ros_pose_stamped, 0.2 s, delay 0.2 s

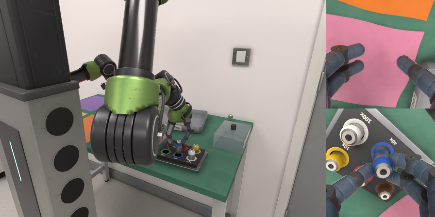R 264 -202 82, 0 0 -100, -81 59 0, 13, tips 0 -15 145, 12 18 146, -12 12 146. L 320 159 111, 0 0 -100, 98 17 0, 39, tips 0 29 145, 12 -27 146, -12 -28 146. Base. Camera -339 -539 469, 78 53 -35, 56 -83 0
right_pose: {position: {x: 0.2636, y: -0.2020, z: 0.0815}, orientation: {x: -0.452, y: 0.892, z: 0.001, w: 0.002}}
right_gripper: {position: 0.0132}
right_thumb: {thumb_x: 0.0000, thumb_y: -0.0151, thumb_z: 0.1447}
right_index: {index_x: 0.0115, index_y: 0.0183, index_z: 0.1463}
right_middle: {middle_x: -0.0115, middle_y: 0.0121, middle_z: 0.1460}
left_pose: {position: {x: 0.3198, y: 0.1593, z: 0.1111}, orientation: {x: 0.643, y: 0.766, z: -0.002, w: 0.001}}
left_gripper: {position: 0.0391}
left_thumb: {thumb_x: 0.0000, thumb_y: 0.0286, thumb_z: 0.1451}
left_index: {index_x: 0.0115, index_y: -0.0275, index_z: 0.1464}
left_middle: {middle_x: -0.0115, middle_y: -0.0277, middle_z: 0.1465}
base: {forward: 0.0000, left: 0.0000, turn_left: 0.000}

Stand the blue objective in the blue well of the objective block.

right_pose: {position: {x: 0.2641, y: -0.2003, z: 0.0696}, orientation: {x: -0.452, y: 0.892, z: 0.003, w: 0.012}}
right_gripper: {position: 0.0000}
right_thumb: {thumb_x: 0.0000, thumb_y: -0.0046, thumb_z: 0.1407}
right_index: {index_x: 0.0115, index_y: 0.0081, index_z: 0.1430}
right_middle: {middle_x: -0.0115, middle_y: 0.0045, middle_z: 0.1431}
left_pose: {position: {x: 0.3199, y: 0.1594, z: 0.1111}, orientation: {x: 0.643, y: 0.766, z: -0.002, w: 0.000}}
left_gripper: {position: 0.0398}
left_thumb: {thumb_x: 0.0000, thumb_y: 0.0291, thumb_z: 0.1451}
left_index: {index_x: 0.0115, index_y: -0.0276, index_z: 0.1463}
left_middle: {middle_x: -0.0115, middle_y: -0.0281, middle_z: 0.1464}
